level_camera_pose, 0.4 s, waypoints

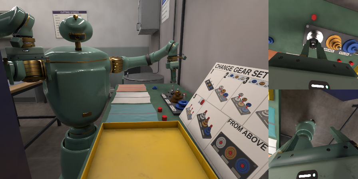R -401 102 556, 0 100 0, -81 0 -58, 110. L 263 191 966, 10 99 2, 4 1 -100, 24. Base. Camera 322, 0 26 97, 100 1 0
R400526389500600500419500442110 L566548491510599502504501400024 B500500500

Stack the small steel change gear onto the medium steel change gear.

L565549489510599501504501400014
